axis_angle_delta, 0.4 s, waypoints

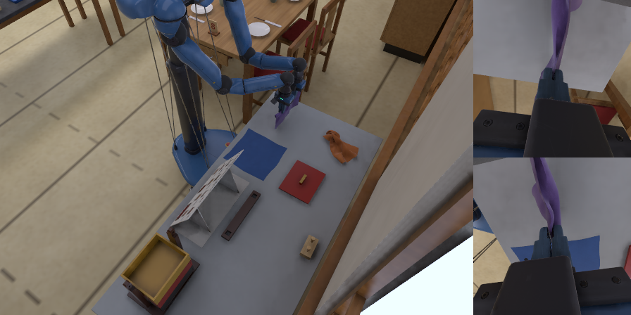R 497 97 144, 0 0 -100, 100 1 0, 7. L 497 231 143, 0 0 -100, -100 -1 0, 2. Base. Camera 1022 -1120 1531, -33 48 -82, 83 56 0

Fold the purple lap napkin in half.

right position: 1.2 0.0 -0.1; gripper: 0.8
left position: 1.3 0.0 -0.1; gripper: 0.1
base: 0.0 0.0 0.0
